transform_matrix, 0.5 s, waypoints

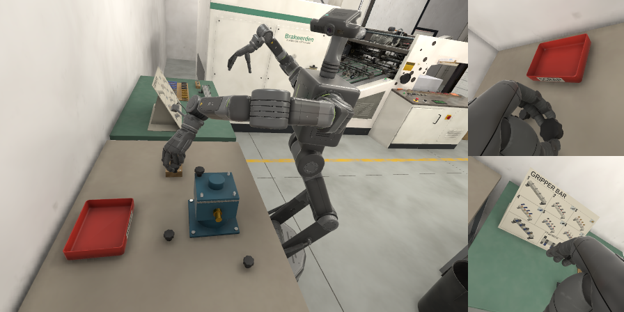R 333 -385 365, 0 0 -100, 100 0 0, 96, tips 15 -12 123, 21 106 124, 4 106 125, -13 107 122, -28 104 102. L 538 291 150, -2 1 -100, -55 -84 0, 23, tips 15 -28 124, 24 -66 125, 6 -66 125, -10 -43 56, -22 -42 51. Base. Camera 373 945 641, -5 -84 -54, -99 -2 13
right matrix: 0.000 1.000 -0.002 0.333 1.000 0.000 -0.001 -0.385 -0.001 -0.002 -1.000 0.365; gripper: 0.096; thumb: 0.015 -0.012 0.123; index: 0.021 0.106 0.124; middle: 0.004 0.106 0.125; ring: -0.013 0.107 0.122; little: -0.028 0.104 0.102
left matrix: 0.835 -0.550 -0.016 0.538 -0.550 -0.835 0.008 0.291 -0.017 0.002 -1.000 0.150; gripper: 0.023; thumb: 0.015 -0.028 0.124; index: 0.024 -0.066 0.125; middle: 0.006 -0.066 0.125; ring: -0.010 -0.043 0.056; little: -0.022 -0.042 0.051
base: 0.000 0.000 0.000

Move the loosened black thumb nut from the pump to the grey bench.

right matrix: 0.000 1.000 -0.002 0.332 1.000 -0.001 -0.002 -0.386 -0.002 -0.002 -1.000 0.365
left matrix: 0.810 -0.586 0.000 0.554 -0.586 -0.810 0.004 0.290 -0.002 -0.003 -1.000 0.042; gripper: 0.008; thumb: 0.017 -0.049 0.118; index: 0.022 -0.054 0.122; middle: 0.006 -0.057 0.122; ring: -0.010 -0.044 0.056; little: -0.021 -0.041 0.052
base: -0.001 -0.001 0.000
